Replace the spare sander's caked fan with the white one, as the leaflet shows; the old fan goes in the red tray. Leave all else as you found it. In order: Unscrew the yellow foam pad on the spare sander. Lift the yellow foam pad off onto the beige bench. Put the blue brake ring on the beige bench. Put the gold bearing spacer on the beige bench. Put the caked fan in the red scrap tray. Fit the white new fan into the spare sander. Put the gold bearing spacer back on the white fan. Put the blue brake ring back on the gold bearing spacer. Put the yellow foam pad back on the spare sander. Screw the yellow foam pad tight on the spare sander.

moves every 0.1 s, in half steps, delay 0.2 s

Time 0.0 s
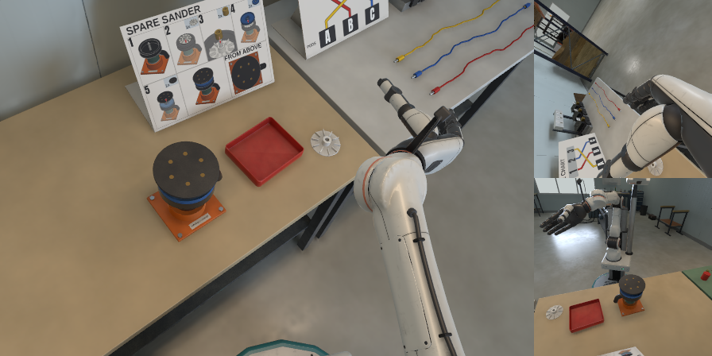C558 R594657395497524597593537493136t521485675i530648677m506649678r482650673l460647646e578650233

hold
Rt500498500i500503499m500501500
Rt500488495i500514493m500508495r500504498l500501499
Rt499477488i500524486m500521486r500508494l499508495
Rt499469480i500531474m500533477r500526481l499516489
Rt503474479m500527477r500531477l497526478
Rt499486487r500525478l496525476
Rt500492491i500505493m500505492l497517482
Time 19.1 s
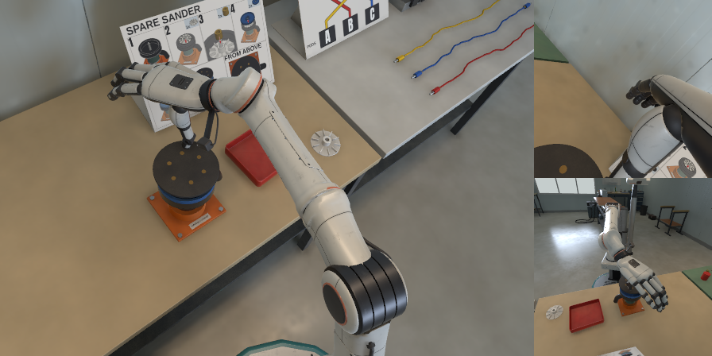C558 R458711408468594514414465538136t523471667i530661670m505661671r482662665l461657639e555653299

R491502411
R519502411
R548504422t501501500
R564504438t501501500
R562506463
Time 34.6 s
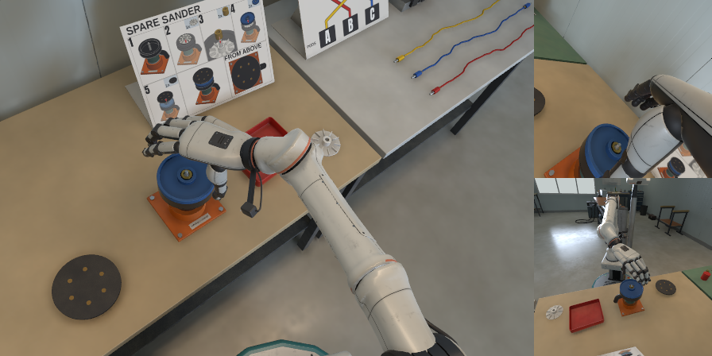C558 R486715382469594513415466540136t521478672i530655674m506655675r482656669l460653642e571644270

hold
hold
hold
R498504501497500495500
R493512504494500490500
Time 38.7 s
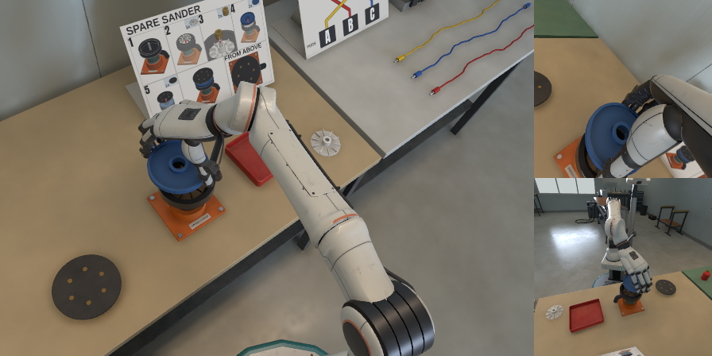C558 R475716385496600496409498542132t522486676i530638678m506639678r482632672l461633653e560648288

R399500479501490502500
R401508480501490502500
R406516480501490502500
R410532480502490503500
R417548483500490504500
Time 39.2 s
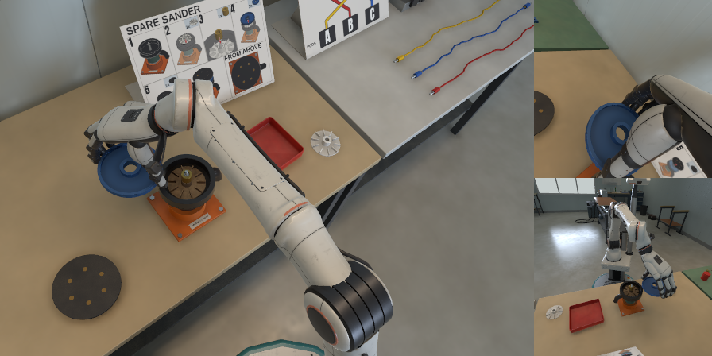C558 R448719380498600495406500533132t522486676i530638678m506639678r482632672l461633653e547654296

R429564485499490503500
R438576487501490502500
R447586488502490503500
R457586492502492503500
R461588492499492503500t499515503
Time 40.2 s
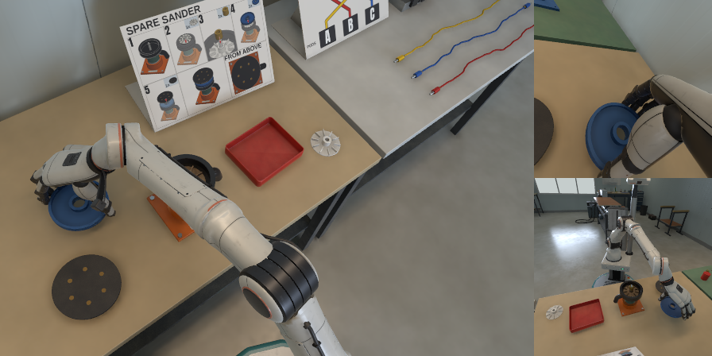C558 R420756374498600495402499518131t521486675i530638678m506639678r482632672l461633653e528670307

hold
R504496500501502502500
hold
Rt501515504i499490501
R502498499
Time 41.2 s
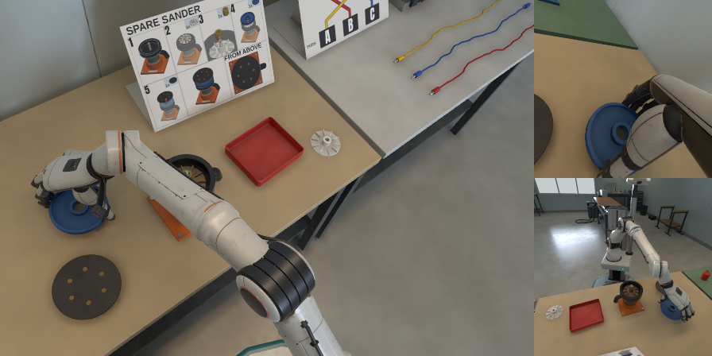C558 R419761374499600496402500518132t522485676i529637678m506639678r482631672l461633653e527671307

R502516499502500499500t499511503i500493501m500496500
R502506499t500503501i500498500m500499500
Rt500499500i500501500m500501500r500501500
Ri500502500m500502500r500502500l500501499
Rt500499499i500502500m500502500r500503500l500502499
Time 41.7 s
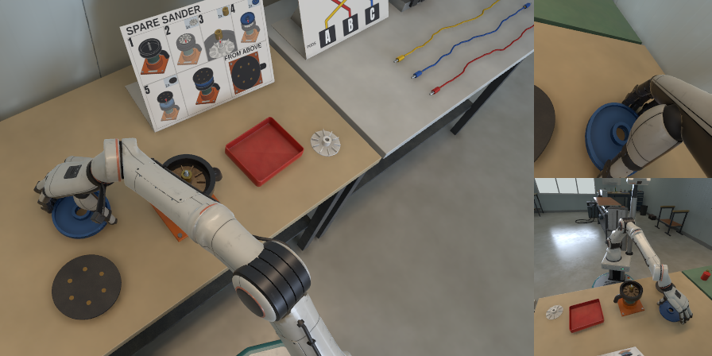C558 R419765374500600497402501518134t522484675i530638677m506639678r482631672l461633653e526671308

Rt500498499i500502500m500503500r500503500l500503499
Rt500494497i500506500m500507500r500507500l500507497
Rt500489494i500515496m500514497r500516500l501509495
Rt500492496r500520497l499515491
Rt499498499l498515491
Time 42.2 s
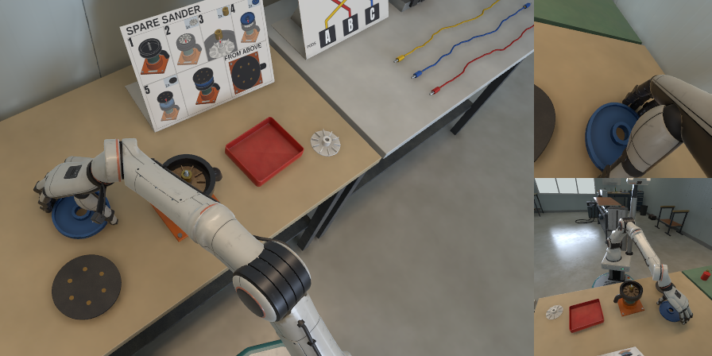C558 R420765374500600497402501518136t522478672i530647677m505648677r482641673l462638650e526671308

Rt499503501i500502499l497513492
Rt500504502
Rl499505497
Rl499505497
Rt500501500
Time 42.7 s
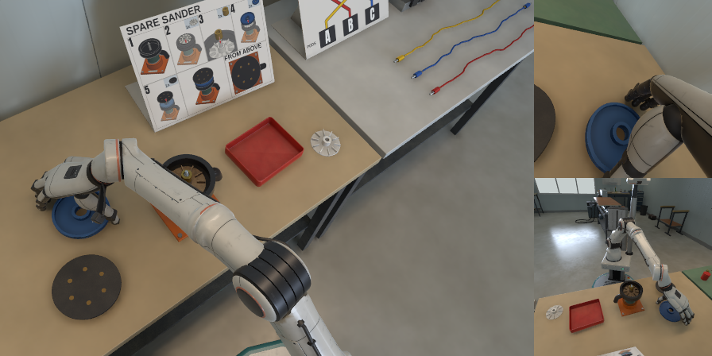C558 R420765374500600497402501518136t521477672i530655674m505655675r482656670l461650644e526671308

R502496499l500501499
R502486499
R502476499
R502462499
R502456499
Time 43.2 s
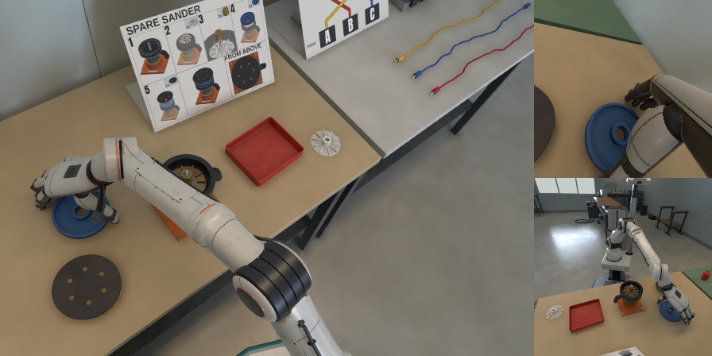C558 R419763374500600497402501518136t521478672i530655674m505655675r482656670l460653642e526671307

R502462499
R503474498
R502484499
R502492499
hold
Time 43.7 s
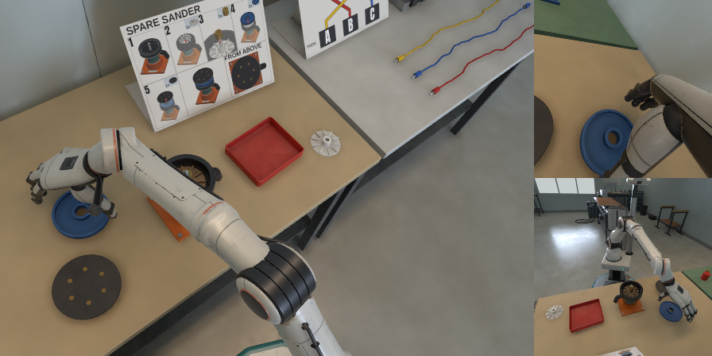C558 R419755374500600497402501518136t521478672i530655674m505655675r482656670l460653642e527669306

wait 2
Rt500501501i499499501m500490501r500498500
Rt500502502i496497502m500454494r500469502l501488506
Rt500506503i493495502m501422468r501423482l505445510
Ri493494502m503427442r503411446l509409481
Rm504457441r503439429l509420441
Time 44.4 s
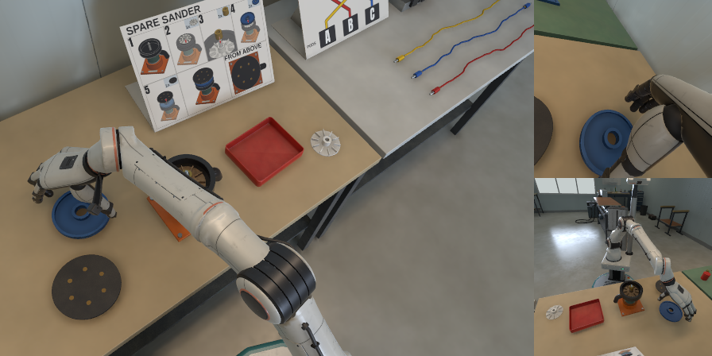C558 R419755374500600497402501518128t521480674i526652675m505606667r482618670l462634650e527669306

Rm502485465r502478446l503461438
Rm500496487r501497476l502494466
Rm500498495l501501489
Rr501500497l501501496
Rl501500497
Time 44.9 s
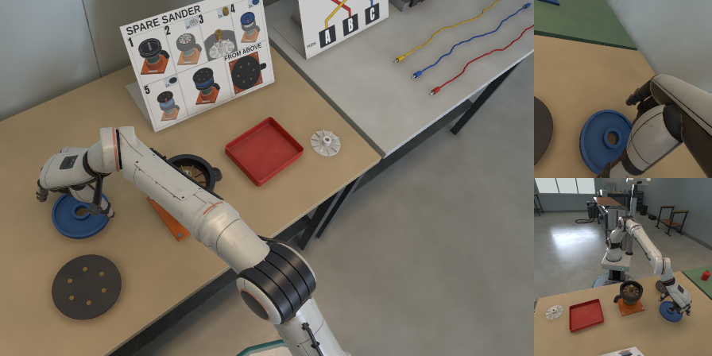C558 R419755374500600497402501518100t522485675i521649676m508562607r486557596l469555589e527669306

Rl501500498
R506490499501498502500t500512502i500495502
R513476499503496505500t500517502i500489502
R524452502507492508500t500516501
R535432501510488510500t500511500i500490500
R542418501511486512500t500511500i500489500
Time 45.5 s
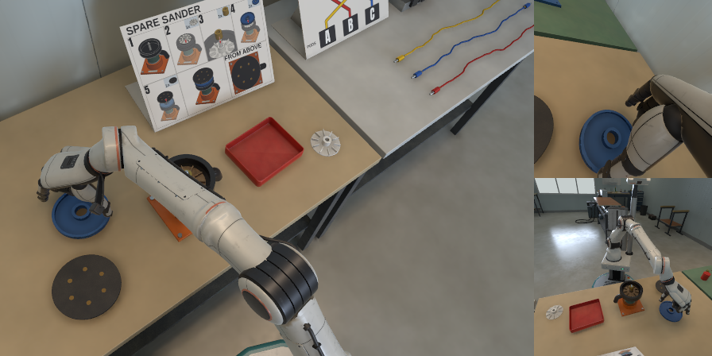C558 R421752374498600499401498516081t522498677i521640678m509562605r486557594l470555585e530666305

R546410504511486515500t500514500i500489500
R549408505511484515500t500513500i500489500
R551410505512484514500t500510500i500489500
R556414505511484512500t500509500i500489500
R561418507512484509500t500508500i500489500
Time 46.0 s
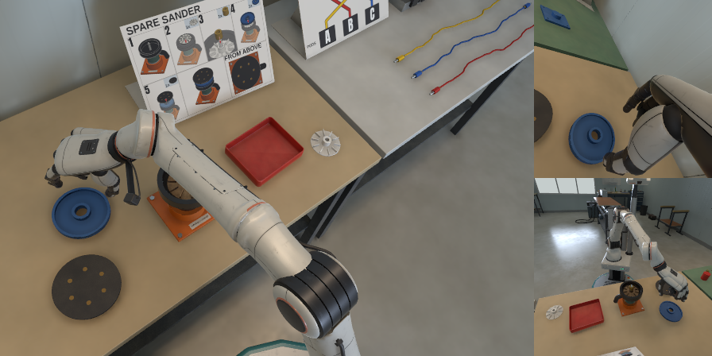C558 R431730376484598509401484501054t522517677i522623678m509562605r486557594l470555585e544656297

R572436510512484505500t500508500i500488500
R588454512510484501500t500509500i500488500
R595482513510484497500t500509500i500488500
R596502515509484492500t500500499i500498500
R600516514508486491500t500505499i500493499m500500498r500501498l500501498
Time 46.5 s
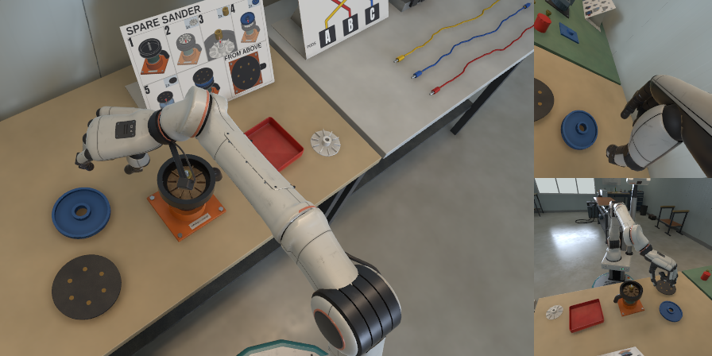C558 R450713379475595519404478484032t522530677i522605678m509561605r486557594l470555585e555650291

R600520514508486491500t500503500i500496500m500501500r500501500l500501500
R596522515507486489500t500502500i500496499
R589520514506488490500t500506499i500493499m500500498r499500497l500500498
R573518511504490491500t500499500i500499500m500500501r499500500l500499500
R555514508503492494500t500504500i500496500m500500499r500500499l500500499
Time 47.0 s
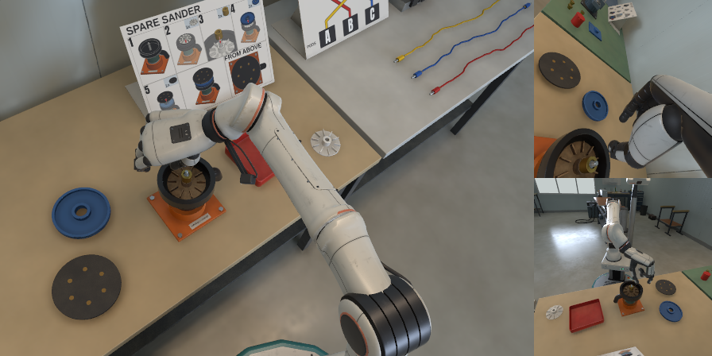C558 R475717384478594525406486470024t521535676i522597678m509562605r486557594l470556584e562648289

R531508503502496495500t499499501i499502501m500500502r500500502l501500502
R516504500
R504500500t500498500i499502500
hold
hold
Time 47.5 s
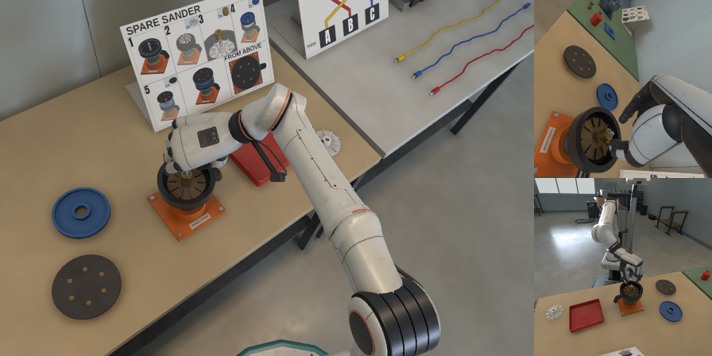C558 R485720385480594527407490465022t521536677i521597678m509561605r486557593l470556585e564648289

R500510500
R499522503
R499528503
R501526502t500502500i500498500
R502526499
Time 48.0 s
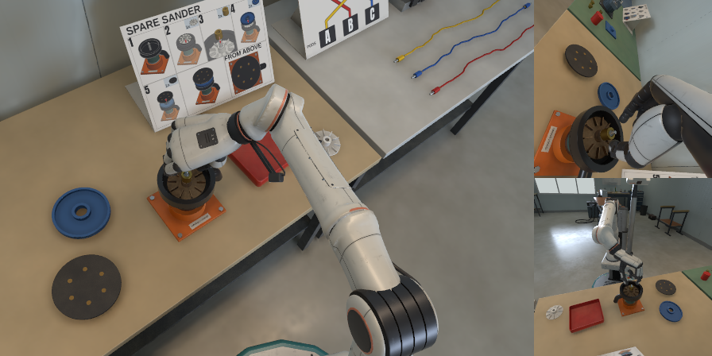C558 R485723386481594526407491465023t521535676i521597678m509562605r486557594l470556585e563649290

R502522499t501506499i501495499m500500498r500500498l500500498
R502510499t500499500i499500500m500500501r500500501l500499500
Rt500502500i500497500m499500500r500500499l500500499
Rt499499501i499500501m500500502r500500501l500500501
Rt500501500i500498500m500501500
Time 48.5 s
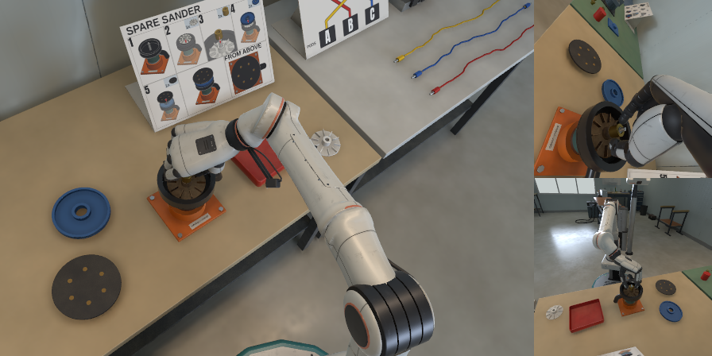C558 R485729386481594526407491465018t522538676i522594678m509561605r486557593l470555584e563649291

Rt500506499i500494499m500501498r500500498l501500498
Rt500504500i500494500m500501500r500500501l501500500
Rt500509500m500500501r500500501
Rt499507501i500496501
Rt500503501i501494500
Rt500499500i501495499
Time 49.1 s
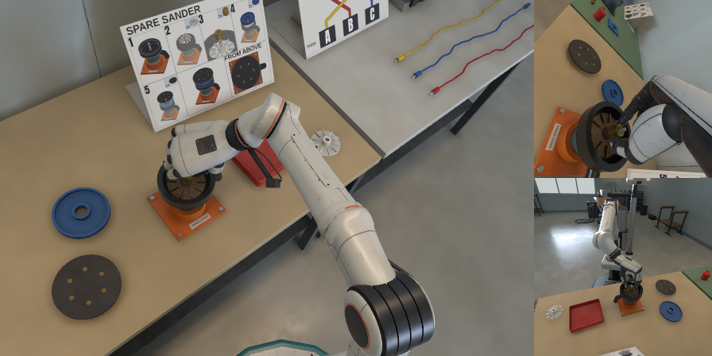C558 R485728386481594526407491465009t522545676i522589679m509562605r486557594l470555584e563649291

Rt501503498i501492497m500500497r500500497l500500498
Rt501508497i501491497m500499495r500500496l501500496
Rt501509497i501491497r500500496
Rt501510497i501490497m500500495r500500496l501501496
Rm500500495r500500496l501501496
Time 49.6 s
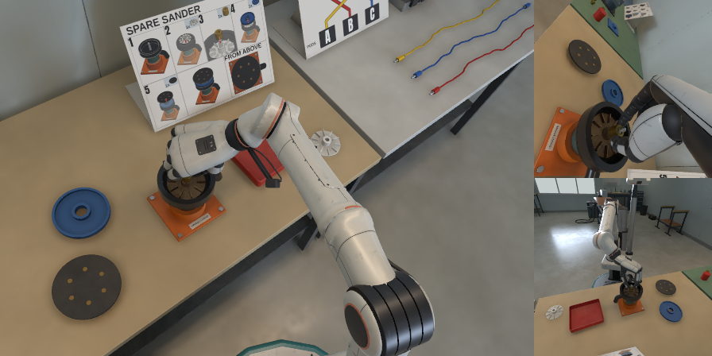C558 R485729386481594526407491465008t521545676i522586678m509562602r486557591l470556582e563649291

Rr500501496
Rm500500496r500501496l500501497
R503484498m500500496r500501496l500501497
R503470498
R502458499m500500496r499501497l500501497
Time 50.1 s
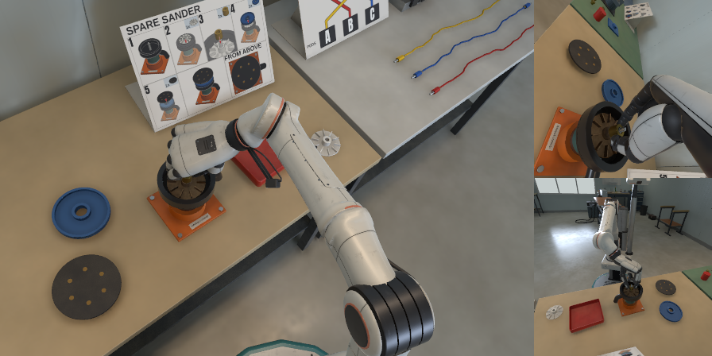C558 R485728386481594526407491465007t522546676i522586678m509562595r486558585l470557576e563649291

R501458497
R501458493m500501497r499502498l500501498
R497462486500498500500
R490474462500496500500m500502498r500502498l500501499
R480486436500494500500
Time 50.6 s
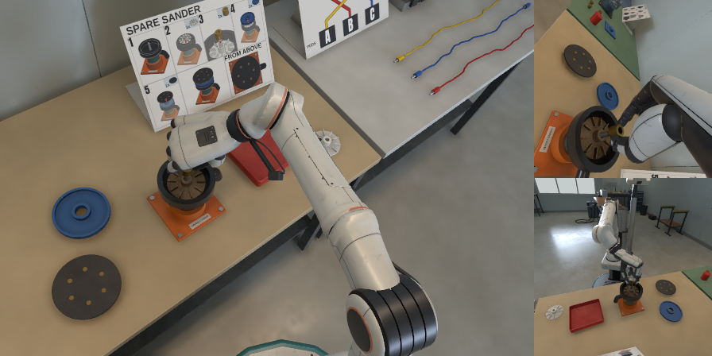C558 R484718386480594527407491465008t522546676i522586678m510563590r486559581l469559573e563648289

R471496413500490500500
R468506403500488500500
R468522403500488500500
R471540408498488501500
R474560423498486501500
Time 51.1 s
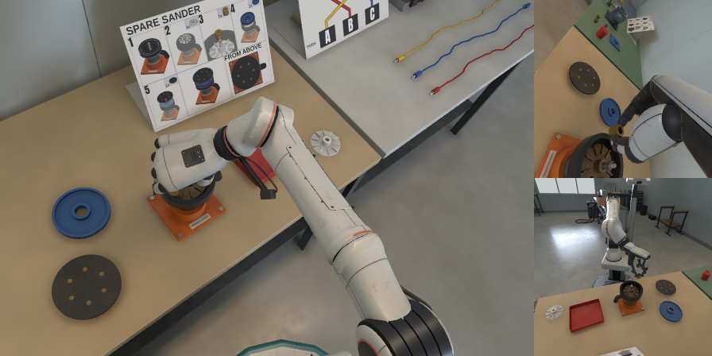C558 R477717366479594526410491458008t522546676i522586678m510564589r486560579l469560572e567645275

R479578434498486501500
R485588449498488501500
R490594458498488501500
R490592466498490501500
R492590470498490501500
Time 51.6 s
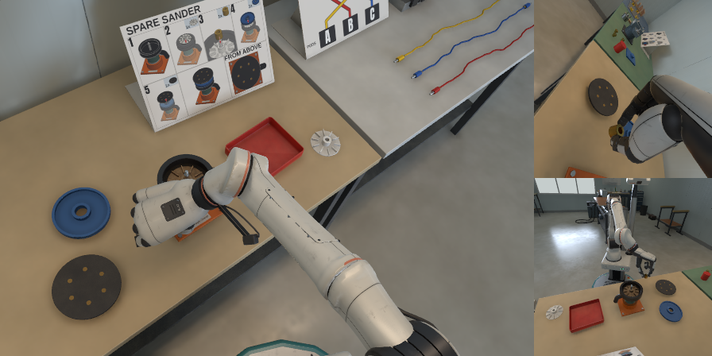C558 R471737347476594523415492448008t522546676i522586678m510564589r486560579l469560572e567645273

R494568478498492501500
R498544485
R501518493
R502504496501498502500
hold
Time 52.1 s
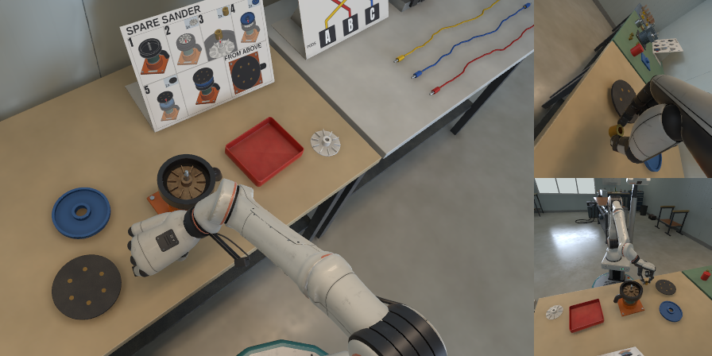C558 R469755341475595520419491443008t522546676i522586678m510564589r486560579l469560572e563646278

hold
R502510499
R502524499499500498500
R502532499501500497500
R500530500
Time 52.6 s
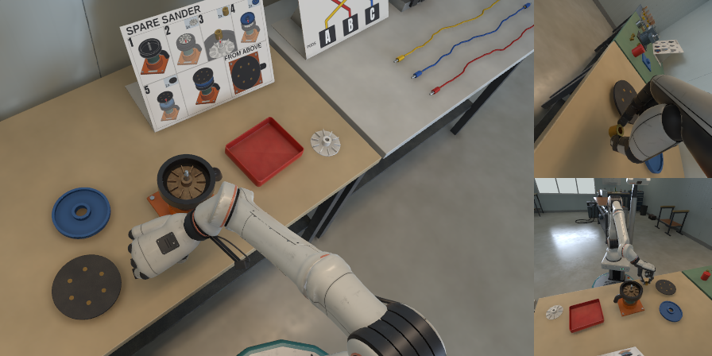C558 R469757340475595521419491442008t522546676i522586678m510564589r486560579l469560572e562646279

R502526499
R502518499t501507498i501492498
Rt500502499i500497499
Rt500499500i500501500
R503498498t500499500i500502500
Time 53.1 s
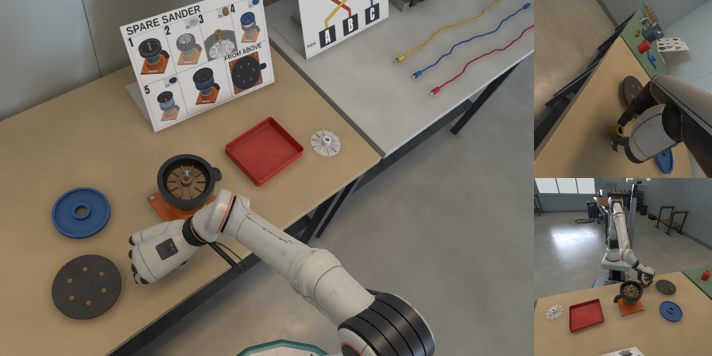C558 R469764341476595521419492442009t522545676i522586678m510564589r486560579l469560572e560647282

Rt500499500i500502500
Rt500498500i500502500
Rt500494500i499506500m500499502r500499502l500499502
Ri499506500m500500503r500496504
Rm499498510r500498509l501497507
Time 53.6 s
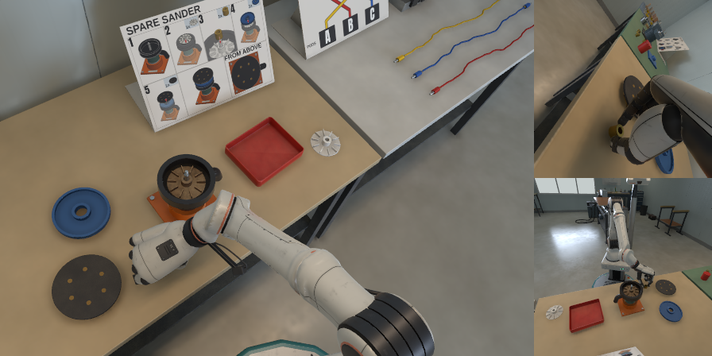C558 R469764340476595521419492442013t522543676i522589678m510564589r486560579l469560572e560647282

Rm499499506r500499506l501498504
Rm499499510r500500504l501498508
Rm500500508r500500503l501499506
Rm500500508
Rm500500503r500500503
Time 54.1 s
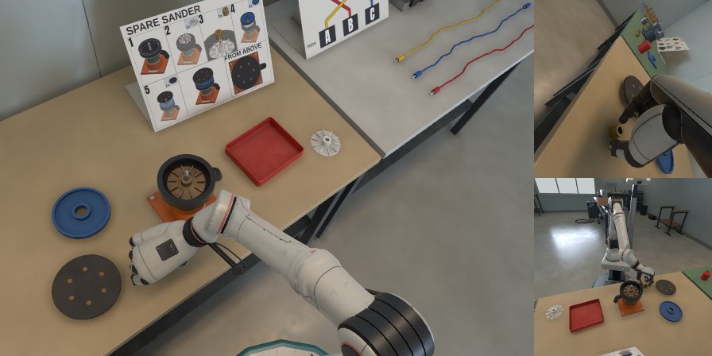C558 R469764340476595521419492442020t522538676i521596678m509562600r486557588l469556581e560647282

Rm500500502r500500503l500500501
R502496499r500500503
R502482499
R503464501
R503440505500502500500r500500501
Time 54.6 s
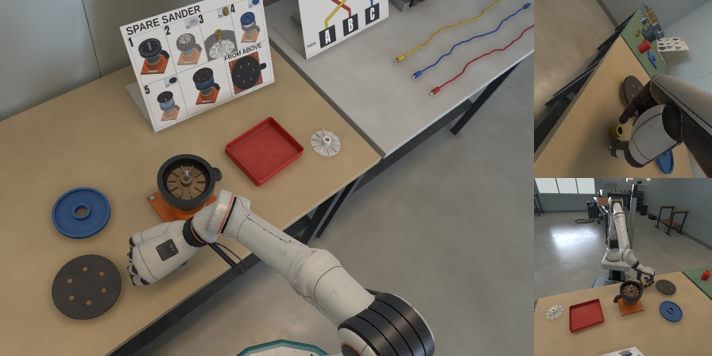C558 R469763340475595521419492442020t522538676i521596678m509561605r486557593l469556584e560647281

R504422507500506500500t500497501i500503500
R506410510502508499500t500492501i500507500
R506404515502510499500
R508402523501510497500t500495500
R511408528501510497500
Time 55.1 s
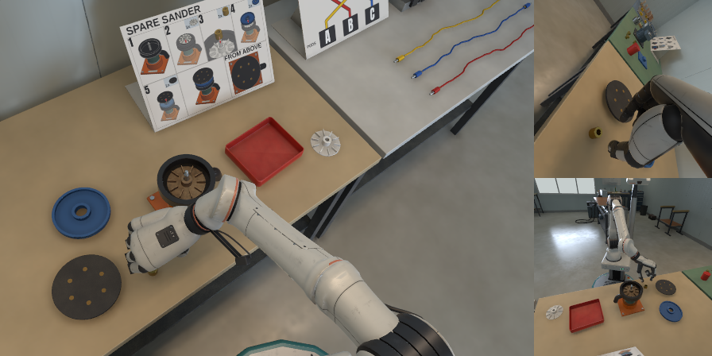C558 R469742343477594523416493446029t521532677i521601678m509562606r486557594l469556584e567645273

R517416543502512499500
R524426558502514499500
R527446572501514497500
R531462583501514497500
R533482587502512499500
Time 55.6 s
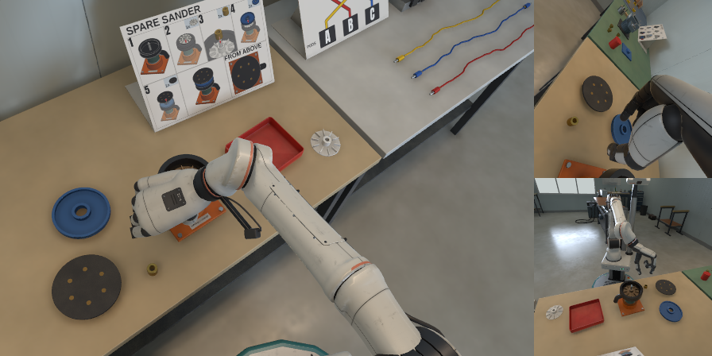C558 R475721357481595527410494456031t521530677i521602678m509562606r486557594l469556584e568645272

R535494590503512498500
R532502585503510498500
R529502576503508498500
R524502558502508499500
R517500539
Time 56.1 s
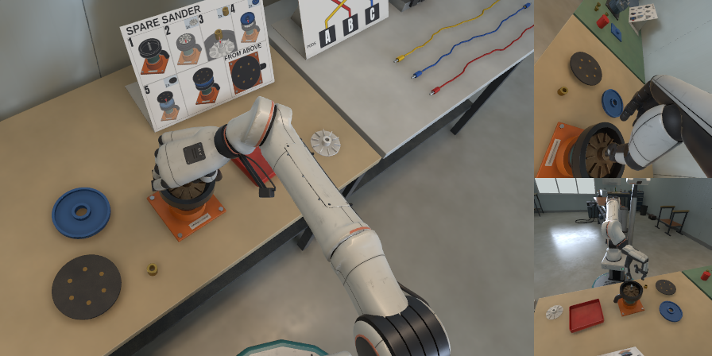C558 R483720380485595529406496465031t521530677i521602678m509562606r486557594l469556584e564647284

R508498518
hold
hold
hold
R500512500
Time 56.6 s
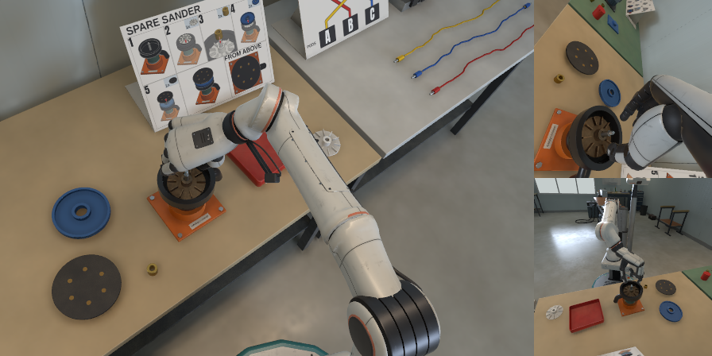C558 R485720385486595529406496467031t521530677i521602678m509562606r486557594l469556584e563648287

R498526504
R498534504502500499500
R501532502
R503530498
R503530498
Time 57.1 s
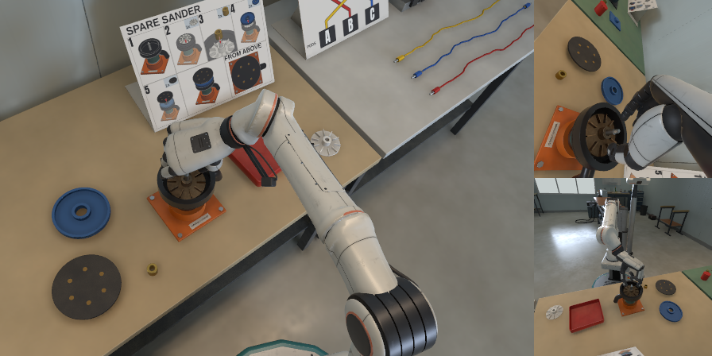C558 R484726386487594530406497467031t521530677i521602678m509562606r486557594l469556584e563648288

R501530497
R502524499
R503514498
hold
R502498499
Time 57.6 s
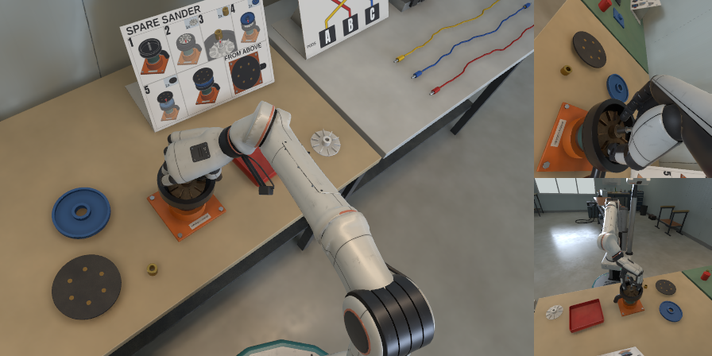C558 R485734386487594530406497467031t521530677i521603678m509562606r486557594l469556584e562648289

Rt500505500i500496500
Rt500510500i500490500
Rt500514500i500487500
Rt500513500i501486500
R502500499t499513499i500492499
Rt499508499i501491499
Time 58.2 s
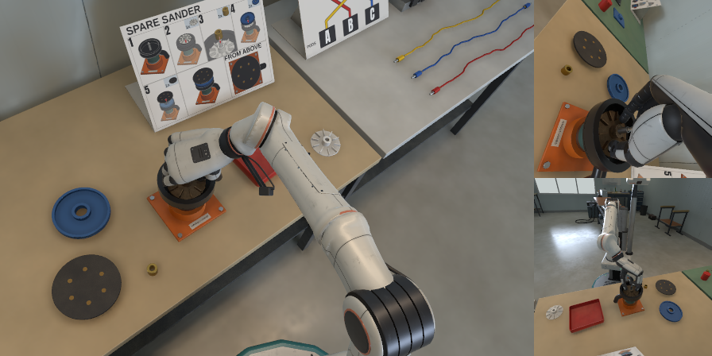C558 R485733386486594530406497467019t522538678i521593679m509562606r486557594l469556584e562648289

Rt499509499i500496499
Rt500506498i501495499
Rt500510497i501492497m500500497r500500497l501500498
Rt501513496i502488497m500499495r500500496l501501496
Rr500500496
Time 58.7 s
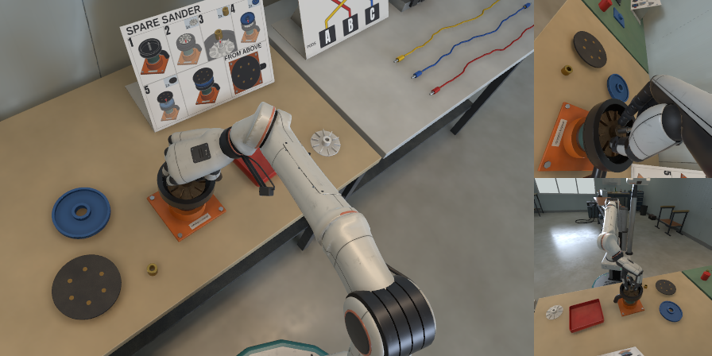C558 R485733386487594530406497467011t521543677i522588679m509562606r486557594l469556584e562648289

Rm500500495r500500496l501501496
Ri501489497m500500495r500500496l501501497
Rr500500496l501501497
Rm500500496r500501496l500501497
R502498499m500500496r500501496l500501497
